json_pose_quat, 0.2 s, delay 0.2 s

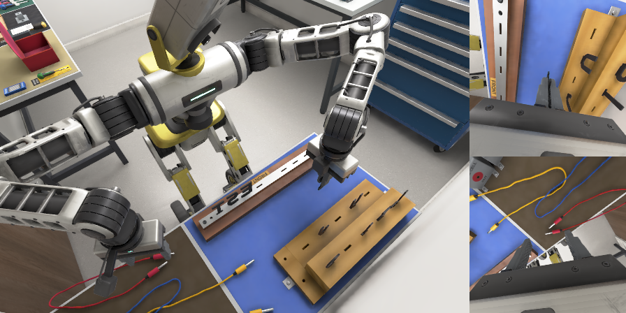R 364 -300 878, 0 0 -100, -44 -90 0, 66. L 429 152 834, 0 1 -100, 100 3 0, 2. Base. Camera 631 -213 1439, -53 29 -79, 56 82 -7
{"right": {"position": [0.364, -0.300, 0.878], "rotation": [0.002, 0.974, -0.226, 0.000], "gripper": 0.066}, "left": {"position": [0.429, 0.152, 0.834], "rotation": [0.001, -0.696, -0.718, -0.003], "gripper": 0.002}, "base": [0.000, 0.000, 0.000]}

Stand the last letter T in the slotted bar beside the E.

{"right": {"position": [0.363, -0.300, 0.878], "rotation": [0.002, 0.974, -0.226, -0.001]}, "left": {"position": [0.373, 0.075, 0.833], "rotation": [0.002, -0.698, -0.716, 0.000], "gripper": 0.000}}
